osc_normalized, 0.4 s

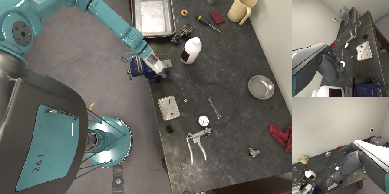R 387 -33 648, 14 78 -61, 95 -28 -14, 96, tips 15 -12 123, 21 106 124, 4 106 125. L 401 367 192, 26 9 -96, -79 59 -16, 10, tips 17 -29 107, 18 -63 109, 6 -45 63. Camera 372 35 939, -3 26 -97, 99 10 0

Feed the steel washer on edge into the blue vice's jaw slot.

[0.000, 0.000, 0.000, 0.000, 0.000, 0.000, -1.00, 0.000, 0.000, 0.000, 0.000, 0.000, 0.000, 0.000, 0.000, 0.000, -0.279, 0.158, -0.045, 0.237, -0.162, -0.322, 1.00, 0.000, 0.000, 0.000, 0.000, 0.000, 0.000, 0.000, 0.000, 0.000]
